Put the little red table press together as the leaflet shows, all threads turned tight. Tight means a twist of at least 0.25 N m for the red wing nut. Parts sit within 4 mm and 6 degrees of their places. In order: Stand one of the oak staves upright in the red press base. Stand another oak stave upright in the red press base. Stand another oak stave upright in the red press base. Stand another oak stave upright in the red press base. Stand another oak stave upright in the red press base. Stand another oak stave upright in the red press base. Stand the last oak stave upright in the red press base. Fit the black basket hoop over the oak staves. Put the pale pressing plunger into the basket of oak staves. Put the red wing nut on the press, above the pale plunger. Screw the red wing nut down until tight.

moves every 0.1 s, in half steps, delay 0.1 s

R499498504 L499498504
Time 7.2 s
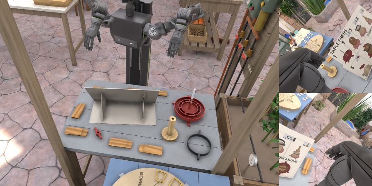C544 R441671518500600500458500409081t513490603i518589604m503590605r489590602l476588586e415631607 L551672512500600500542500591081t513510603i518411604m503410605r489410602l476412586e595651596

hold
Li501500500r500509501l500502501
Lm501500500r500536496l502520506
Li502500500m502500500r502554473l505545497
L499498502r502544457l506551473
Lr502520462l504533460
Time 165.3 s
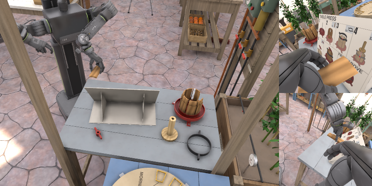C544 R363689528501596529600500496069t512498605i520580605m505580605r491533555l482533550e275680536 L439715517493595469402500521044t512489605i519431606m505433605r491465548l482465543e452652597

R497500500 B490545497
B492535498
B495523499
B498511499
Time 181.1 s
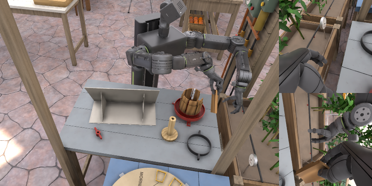C544 R612709467497572431598517513003t513532605i520547605m504547605r492535547l481536543e530653455 L642742470445583504448462577070t513502604i519420605m506419605r492466555l482466549e663688562

R519546559547516502500 L538544552479526465500
R511548553547516502500 L538544552479526465500
R504548549547514502500 L541544551481526464500
R499550546547514502500 L540546553481526464500
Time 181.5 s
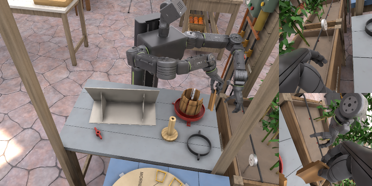C544 R617719479489589457598516508003t513532605i520547605m504547605r492535547l481536543e536661455 L651751480466594499456485589070t513502604i519420605m506419605r492466555l482466549e664690574

R497550544547516502500 L531538544483522470500
R496550543547516502500 L518524528490514481500
R497542536539514503500
R497524523524508502500
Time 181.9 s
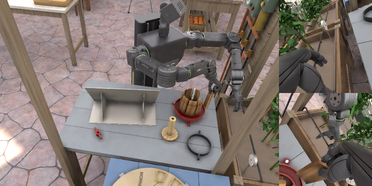C544 R616728488484597484599517504003t513532605i520547605m504547605r492535547l481536543e538670453 L656757486481598494466499594070t513502604i519420605m506419605r492466555l482466549e663692583

L497498500
hold
R496498502
hold
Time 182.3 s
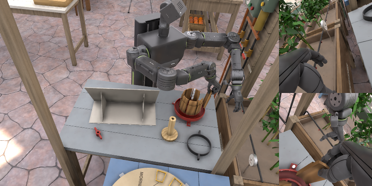C544 R616730490483598491598517503003t513532605i520547605m504547605r492535547l481536543e538674452 L656757486481598494466499594070t513502604i519420605m506419605r492466555l482466549e663692583

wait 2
R496498499 L497498497
R494498498
L497498497
hold
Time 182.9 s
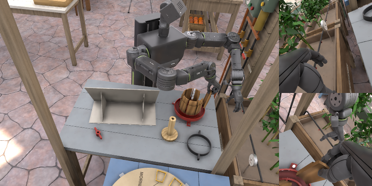C544 R616730490483598491598517502003t513532605i520547605m504547605r492535547l481536543e537674452 L656757486481598494466499594070t513502604i519420605m506419605r492466555l482466549e663692583

hold
hold
R485504503500498500500
R472508503499496502500
R462512502500494503500
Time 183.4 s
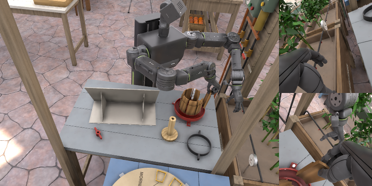C544 R616730490483598491598517503003t513532605i520547605m504547605r492535547l481536543e537674451 L656757486481598494466499594070t513502604i519420605m506419605r492466555l482466549e663692583

R462510502500494503500t500518493i498491496r500501500
R472510503
R483508502 L497498500
R492508501
